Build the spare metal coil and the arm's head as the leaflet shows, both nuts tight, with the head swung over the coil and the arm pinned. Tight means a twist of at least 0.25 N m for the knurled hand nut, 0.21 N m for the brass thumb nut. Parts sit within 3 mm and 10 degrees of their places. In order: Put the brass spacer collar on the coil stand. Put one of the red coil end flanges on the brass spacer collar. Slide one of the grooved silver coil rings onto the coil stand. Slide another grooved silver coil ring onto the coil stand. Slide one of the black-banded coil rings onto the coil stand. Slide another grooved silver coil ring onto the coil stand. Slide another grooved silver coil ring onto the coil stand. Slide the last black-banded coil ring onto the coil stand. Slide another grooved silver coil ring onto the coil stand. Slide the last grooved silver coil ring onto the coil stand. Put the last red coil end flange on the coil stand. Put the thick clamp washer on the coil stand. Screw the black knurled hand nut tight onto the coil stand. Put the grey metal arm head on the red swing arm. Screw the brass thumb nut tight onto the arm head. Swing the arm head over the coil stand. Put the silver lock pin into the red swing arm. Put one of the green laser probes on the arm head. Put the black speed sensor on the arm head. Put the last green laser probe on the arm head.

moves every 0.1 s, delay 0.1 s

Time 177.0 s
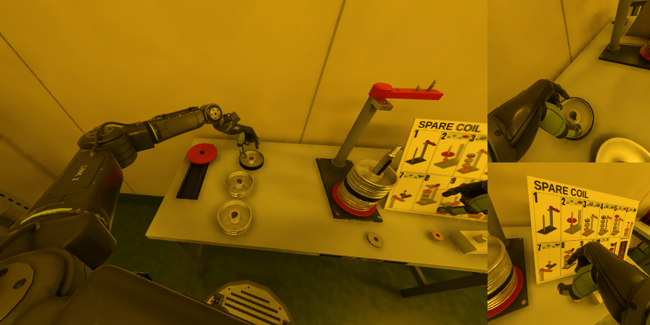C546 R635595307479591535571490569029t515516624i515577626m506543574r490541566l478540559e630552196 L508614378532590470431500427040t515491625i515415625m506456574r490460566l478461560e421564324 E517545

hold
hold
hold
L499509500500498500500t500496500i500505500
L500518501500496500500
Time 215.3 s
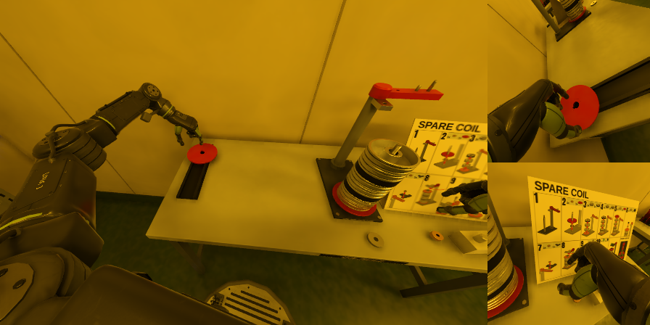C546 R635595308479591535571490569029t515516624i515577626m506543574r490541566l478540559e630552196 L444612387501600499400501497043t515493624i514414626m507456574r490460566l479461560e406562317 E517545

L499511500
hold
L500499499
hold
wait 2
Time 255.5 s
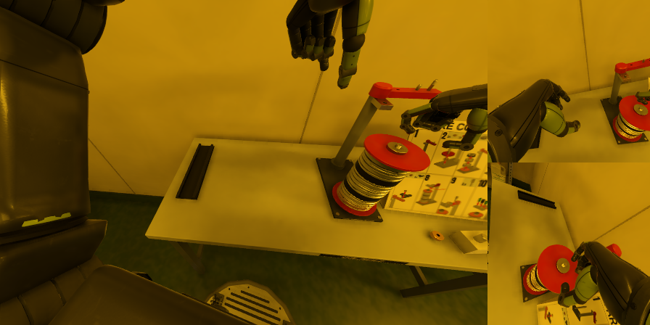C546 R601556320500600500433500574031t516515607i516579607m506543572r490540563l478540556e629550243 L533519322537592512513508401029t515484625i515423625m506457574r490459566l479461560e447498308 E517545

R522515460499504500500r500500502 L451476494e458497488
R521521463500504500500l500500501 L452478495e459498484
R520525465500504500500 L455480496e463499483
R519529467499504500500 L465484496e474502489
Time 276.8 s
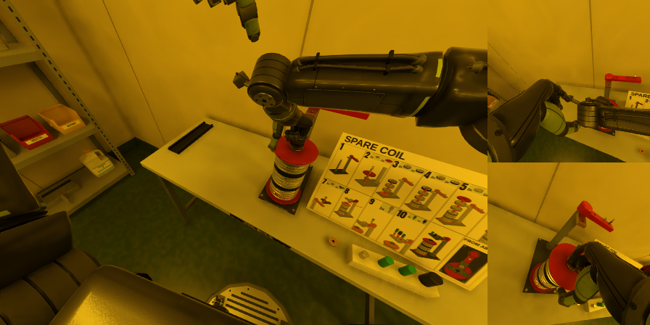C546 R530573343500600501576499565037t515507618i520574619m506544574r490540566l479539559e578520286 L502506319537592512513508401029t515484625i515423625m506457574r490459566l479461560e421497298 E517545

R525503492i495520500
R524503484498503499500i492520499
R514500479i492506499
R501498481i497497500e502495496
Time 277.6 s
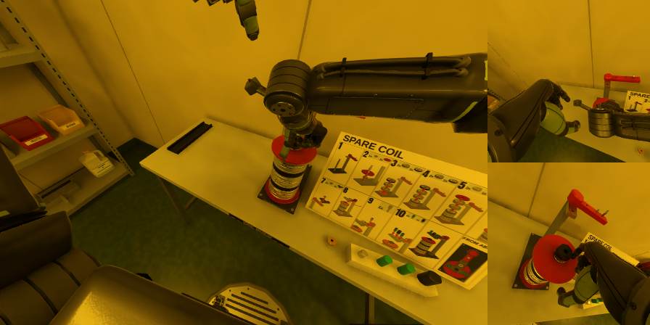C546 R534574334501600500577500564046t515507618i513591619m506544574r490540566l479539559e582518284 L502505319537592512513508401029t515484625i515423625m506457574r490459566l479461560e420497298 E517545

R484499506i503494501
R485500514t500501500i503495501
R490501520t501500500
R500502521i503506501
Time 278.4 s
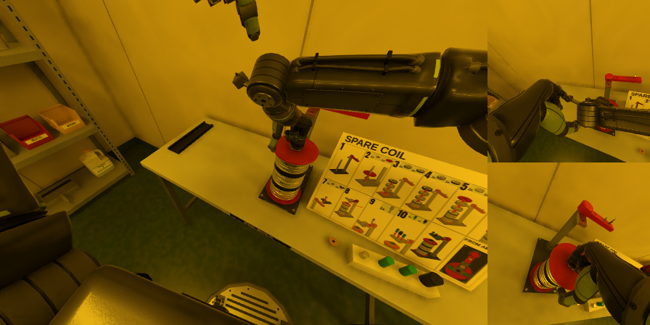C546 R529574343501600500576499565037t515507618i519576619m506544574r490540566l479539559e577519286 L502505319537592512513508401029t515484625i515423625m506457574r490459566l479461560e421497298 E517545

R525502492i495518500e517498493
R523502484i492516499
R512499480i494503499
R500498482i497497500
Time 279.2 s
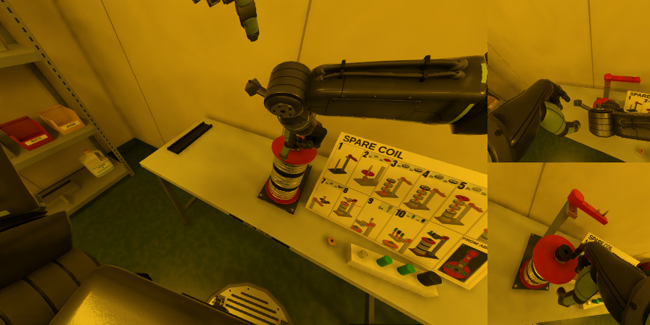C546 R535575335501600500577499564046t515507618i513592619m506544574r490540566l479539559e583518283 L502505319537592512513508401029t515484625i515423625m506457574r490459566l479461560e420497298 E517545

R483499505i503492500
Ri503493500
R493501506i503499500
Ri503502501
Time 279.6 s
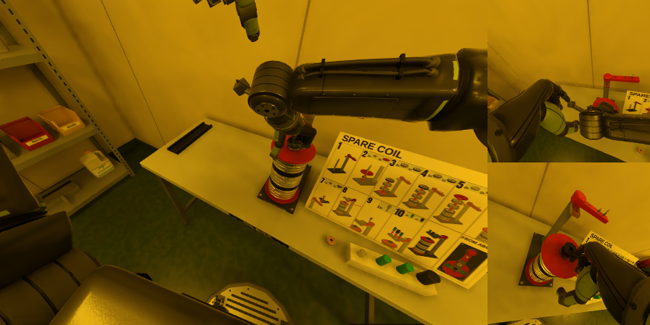C545 R529574336501600500577499563040t516507618i514581619m506544574r490540566l479539559e577518286 L502505319537592512513508401029t515484625i515423625m506457574r490459566l479461560e420497299 E517545

Ri503504501
Ri502506501
Ri502508501
R501502503i501509501
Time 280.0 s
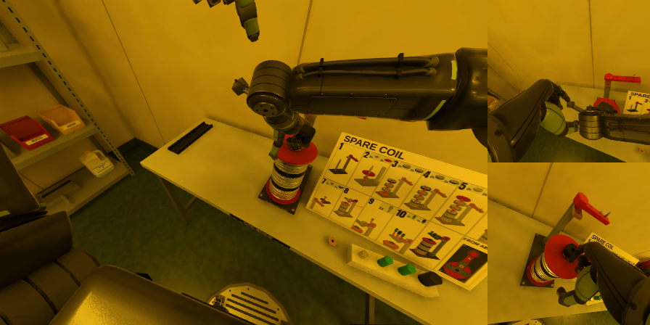C545 R529574336501600500577499564039t515507618i516580619m506544574r490540566l479539559e578518286 L502505319537592512513508401029t515484625i515423625m506457574r490459566l479461560e420497299 E517545

R500502509i501510501
R499502515i500511501
R504502519i500513501
R511503518i500515500
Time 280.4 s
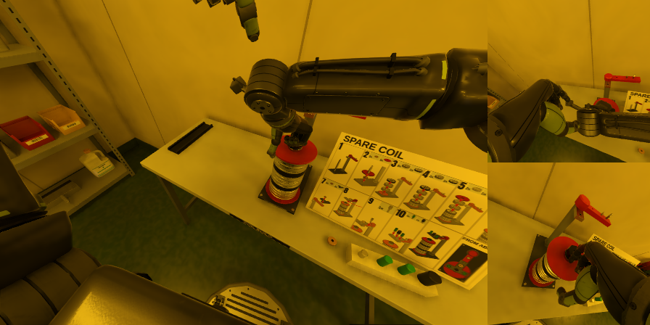C545 R527574339501600500576499565039t515507618i517579619m506544574r490540566l479539559e576519287 L502505319537592512513508401029t515484625i515423625m506457574r490459566l479461560e420497299 E517545

R518503513i499518500e507502498
R524503507i498519500e512500496
R526501499i497517499
R523501491i495509499
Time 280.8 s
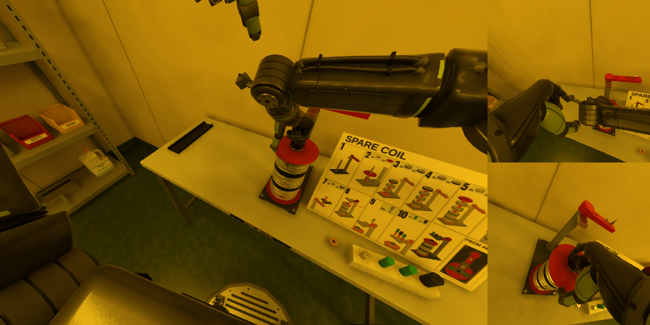C546 R533575343501600500576499565047t515507618i519595620m506544574r490540566l479539559e580519285 L502506319537592512513508401029t515484625i515423625m506457574r490459566l479461560e422496298 E517545

R513499486i497500499
R504498484i498491500
R498499484i499489500
R494500486i500491501
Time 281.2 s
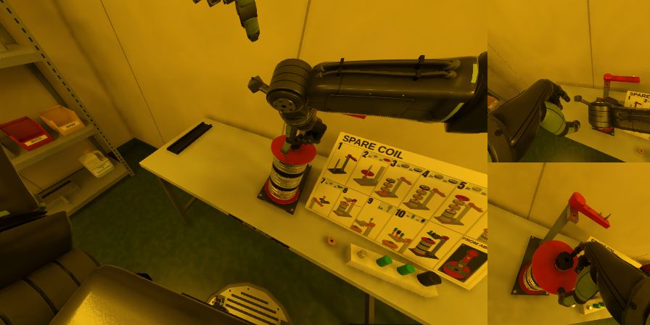C546 R537575339500600500576500564048t515507618i515596619m506544574r490540566l479539559e583519284 L502505319537592512513508401029t515484625i515423625m506457574r490459566l479461560e419497298 E517545

R489499489t498500500i500493500
R485499492i501492500
R483499499t499500500i502491500
R482499506t501500500i503492501
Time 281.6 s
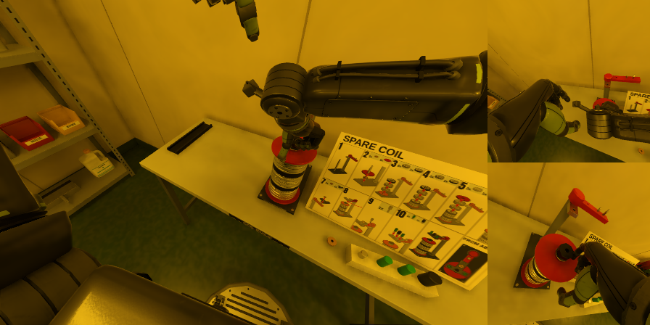C546 R532575334501600500577500564044t514507618i513589619m506544574r490540566l479539559e580518284 L502505319537592512513508401029t515484625i515423625m506457574r490459566l479461560e419497298 E517545

R484500514i503495501
R490502519
R500503520i502505501
R509503518i502509501e500502501
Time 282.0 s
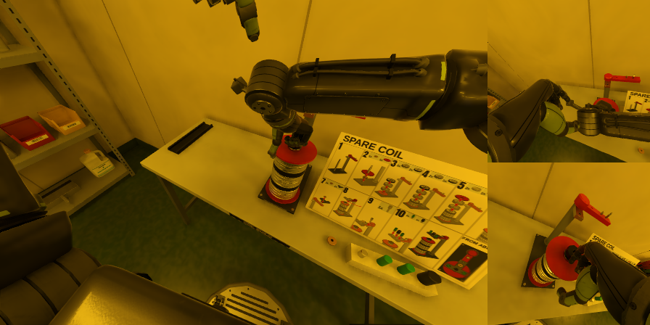C545 R528574339501600500577499564037t515507618i516576619m506544574r490540566l479539559e576520287 L502505319537592512513508401029t515484625i515423625m506457574r490459566l479461560e420497299 E517545

R516503512i501513501
R521503506i499516501
R525503499i499519501
R526502492i497520500
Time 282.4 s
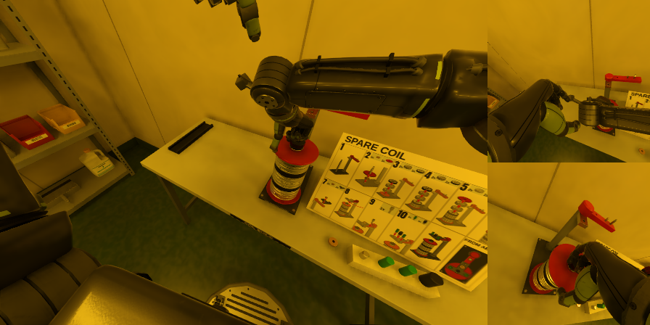C546 R531575344500600501575500566037t515507618i521575619m506544574r490540566l479539559e580520285 L502506319537592512513508401029t515484625i515423625m506457574r490459566l479461560e422497298 E517545

R525502484i494522500
R515501479i492508499
R500499481i494498500
R491499485i498491500
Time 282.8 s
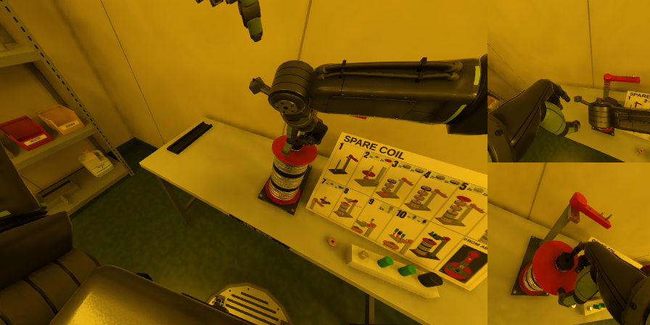C546 R537576338500600500576500565049t515507618i516597619m506544574r490540566l479539559e583519283 L502505318536592512513508401029t515484625i515423625m506457574r490459566l479461560e419497298 E517545

R486499490i500490500
R485499495i501493500
R484499500t499500500i502493501
R483499506i503493501e484498505
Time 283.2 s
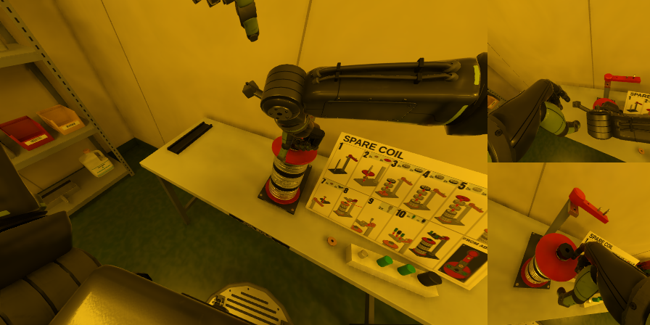C546 R532576334501600499577500563045t515507618i513591619m506544574r490540566l479539559e580519285 L502506319537592512513508401029t515484625i515423625m506457574r490459566l479461560e420497298 E517545

R485499514t500501500i503494501
R490501520t501500500i503500500
R500503521i503506501
R509503518i502509501
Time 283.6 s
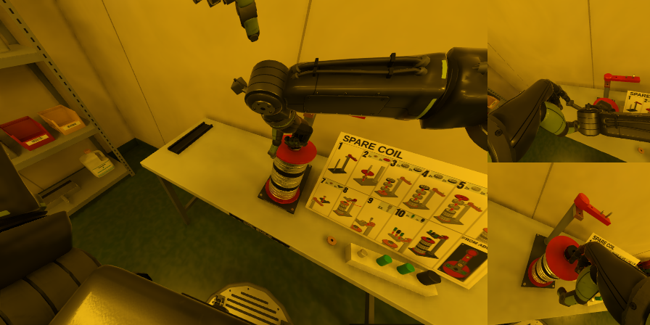C545 R528575340501600500577499564038t515508618i516577619m506544574r490540566l479539559e575519287 L502505319537592512513508401029t515484625i515423625m506457574r490459566l479461560e420497299 E517545

R517503512i501512501
R522502506i499514501
R528502502i497517501
R532501499i495518500
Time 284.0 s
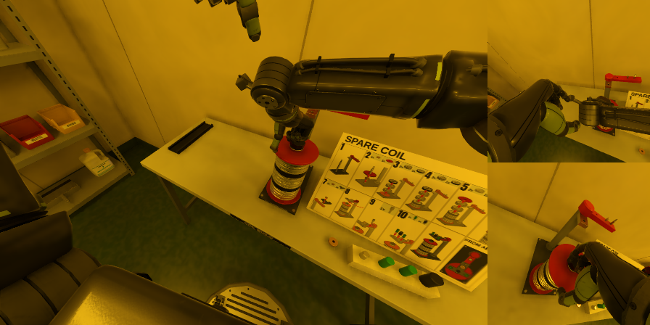C546 R532575344500600501575500566038t515507618i521577619m506544574r490540566l479539559e580520285 L502506319537592512513508401029t515484625i515423625m506457574r490459566l479461560e422496298 E517545

R528501498i493514499
R514499501500499501500i496501499
R504499503500491500500i499494500
R499499502500482500500i500492500e514500493
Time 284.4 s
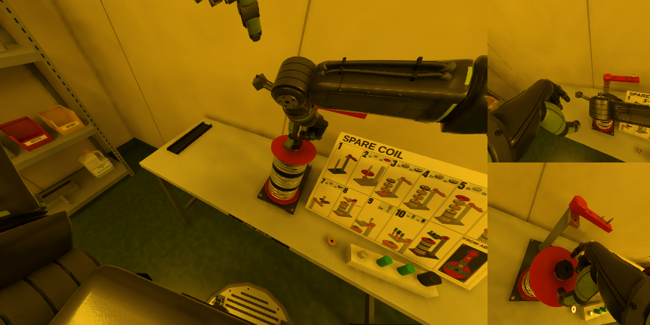C546 R539575345500600500574500567047t515507618i514594619m506544574r490540566l479539559e584521284 L502505319537592512513508401029t515484625i515423625m506457574r490459566l479461560e419497298 E517545

R499499500500478500500i501494500
R502499499501479500500
R502499499501487500500
hold
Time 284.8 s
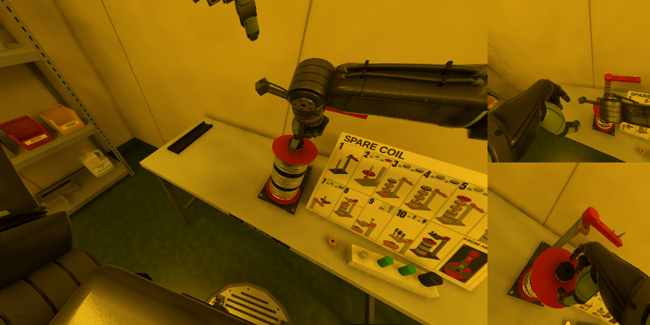C546 R540575345501600500551500586043t515507618i515587619m506544574r490540566l479539559e592522280 L502505319537592512513508401029t515484625i515423625m506457574r490459566l479461560e420497298 E517545

hold
hold
R500501499t500505493i500494493
R501504498
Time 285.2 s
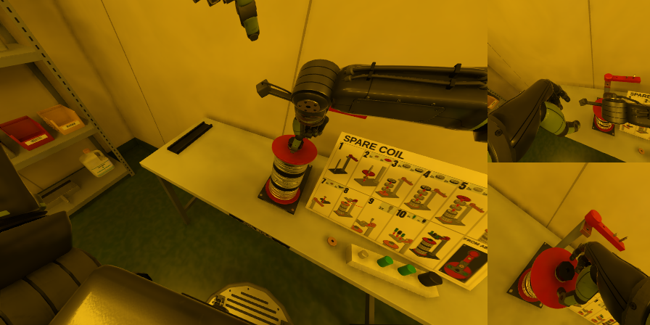C546 R540575346501600500550500587043t515507618i515586619m506544574r490540566l479539559e592522280 L502505319537592512513508401029t515484625i515423625m506457574r490459566l479461560e420497298 E517545

R501505498t500505492i500495492
R500505499t501504494i501496494
R500503499t501504495i501496496
Rt501504497i501496498
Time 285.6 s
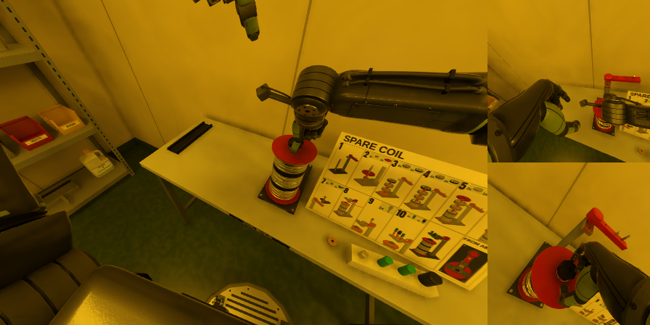C546 R540578345501600500550500587031t516514609i516578609m506544574r490540566l479539559e592523281 L502505319537592512513508401029t515484625i515423625m506457574r490459566l479461560e420497298 E517545

Rt500505498i500496499
Rt500505500i500495500
Rt501505500i500499500
R500499499500501500500i500501500
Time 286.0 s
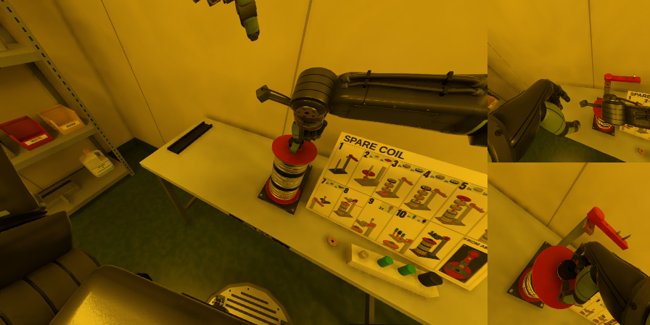C546 R540578345501600500550500587024t516520607i516574608m506544574r490540566l479539559e592523281 L502505319537592512513508401029t515484625i515423625m506457574r490459566l479461560e420497298 E517545

R500499498500507500500t500502499i501495498
R500499499500514500500t500510497i502486495m500500497r500500498l500501498
R500499499500517500500t502518494i504479491r500500497l501500497e484495506
R500499499500518500500t503520493i504480491m500500497l501501497
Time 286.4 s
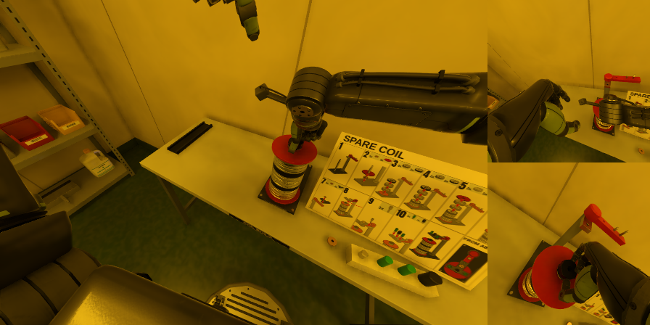C546 R540578345500600500559500581022t516521606i517573607m506544573r490540565l478539559e589523282 L502505319537592512513508401029t515484625i515423625m506457574r490459566l479461560e420497298 E517545

R500499498500518500500t504521493i504480491m500500497r500500497l501501497
R500499499500518500500m500500497r500500497
R500499499500518500500m500500497l500500498
R499499499500518500500t505521492m500500497r500500497l500500498
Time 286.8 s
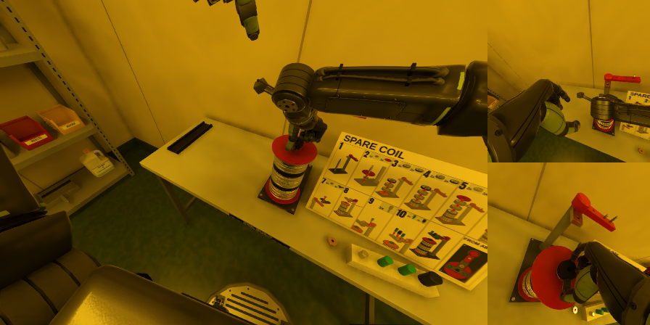C546 R540578345500600499581500559021t514522607i520572607m506544569r490540561l479540555e581522286 L502505319537592512513508401029t515484625i515423625m506457574r490459566l479461560e420497298 E517545

R500499499500518500500
R500499499501518499500m500500497r500501497l500501498
R500499500500518499500e483500505
R500499500500518500500t506521492m500500497l500501498e483497504
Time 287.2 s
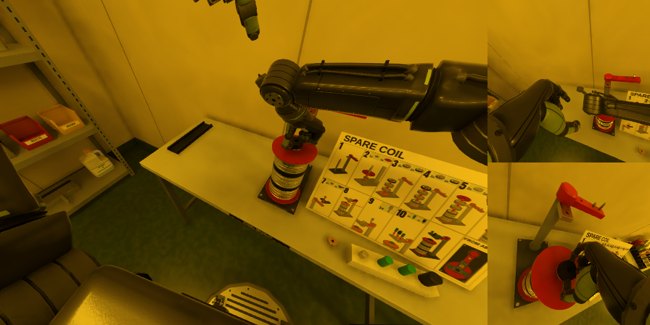C546 R540578345500600500594500535021t513522607i520572607m506544565r490541558l479541552e574523288 L502505319537592512513508401029t515484625i515423625m506457574r490459566l479461560e420497298 E517545

R501499500500518500500t507521492m500501498r500501499l500501499
R501499500500518500500
R501499500501518500500
R501499500501518500500t508521492i500480491r499501499
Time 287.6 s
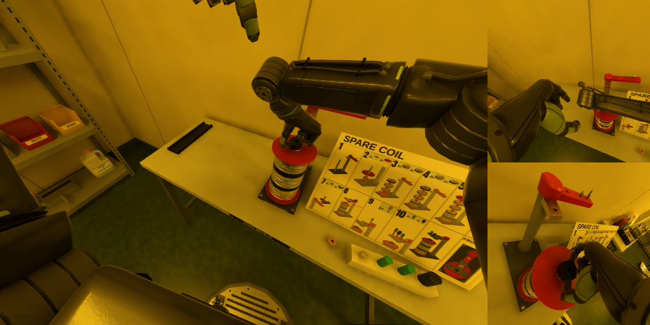C546 R539578345500600499600500509021t513522607i520572607m506545563r490542557l478542551e569524291 L502506319537592512513508401029t515484625i515423625m506457574r490459566l479461560e420497298 E517545

R501499500500518500500
R502499500500517500500e485502503
R502499499500511500500t509522491r500501499
hold
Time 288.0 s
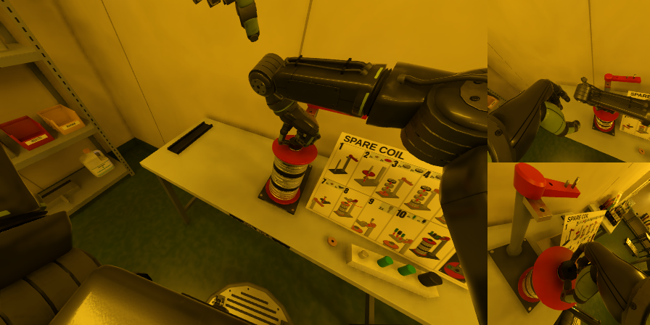C546 R539578345500600500599500485022t513521607i517572608m506545563r490542556l478542551e564525291 L502505319537592512513508401029t515484625i515423625m506457574r490459566l479461560e420497298 E517545

hold
hold
Rt507517494i502485494
Rt502506499i500495499
Rt500499500i500501500
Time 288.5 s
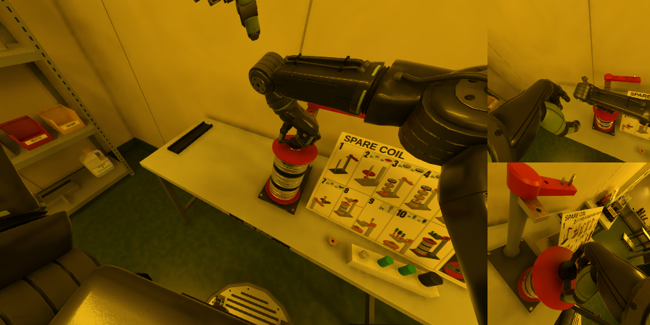C546 R539578345500600500599500484022t514521607i517572608m506545563r490543556l478542551e564525292 L502505319537592512513508401029t515484625i515423625m506457574r490459566l479461560e420497298 E517545

Rt499497500i500503500
Rt498495501i499505500
R501499499500501500500t500494501i499506500m500499505r500498504l501498502
Rt501495501i499504500m500498507r500499504l501497503
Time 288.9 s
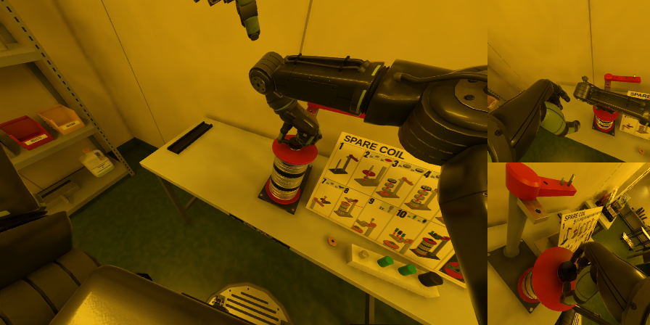C546 R540578345500600500599500483029t512516608i516577608m506544564r490542556l478541551e563525292 L502505319537592512513508401029t515484625i515423625m506457574r490459566l479461560e420497298 E517545

Rt503499500m500498508r500498507l500499504
Rm500500506l500499503
Rt502502499m500501504r500500504
R501496498r500500502l500500502
